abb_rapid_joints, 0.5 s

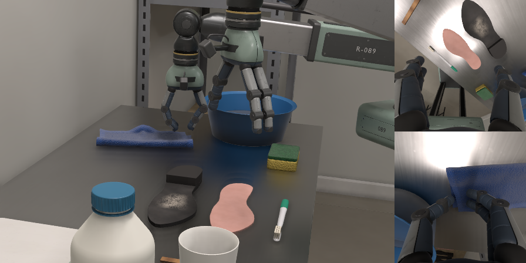R joints 33 95 163 0 -95 -3, 538 -486 50, 0 0 -100, 87 -49 0, 22, tips 0 -20 146, 12 19 147, -12 19 147. L joints -24 106 274 0 -106 114, 659 -104 190, 0 0 -100, 0 -100 0, 126, tips 0 75 145, 12 -74 147, -12 -74 147. Torso joints 633. Camera 1251 701 462, -51 -81 -30, -85 52 4
T_ROB_R: MoveAbsJ [32.8,95.2,163.2,-0.2,-95.2,-3.5], vmax, fine, tool0;
T_ROB_R: g_MoveTo 21.8;
T_ROB_R: Set_thumb [0.0,-19.8,145.6];
T_ROB_R: Set_index [11.5,19.4,146.9];
T_ROB_R: Set_middle [-11.5,18.7,147.1];
T_ROB_L: MoveAbsJ [-24.2,106.1,274.2,0.0,-106.0,114.1], vmax, fine, tool0;
T_ROB_L: g_MoveTo 126.1;
T_ROB_L: Set_thumb [0.0,75.2,145.4];
T_ROB_L: Set_index [11.5,-74.1,146.5];
T_ROB_L: Set_middle [-11.5,-74.1,146.5];
Set_torso [632.8];

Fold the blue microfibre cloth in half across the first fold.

T_ROB_R: MoveAbsJ [32.7,92.1,161.8,-0.1,-92.2,-3.4], vmax, fine, tool0;
T_ROB_R: Set_thumb [0.0,-19.8,145.7];
T_ROB_R: Set_index [11.5,19.1,147.1];
T_ROB_R: Set_middle [-11.5,18.6,147.2];
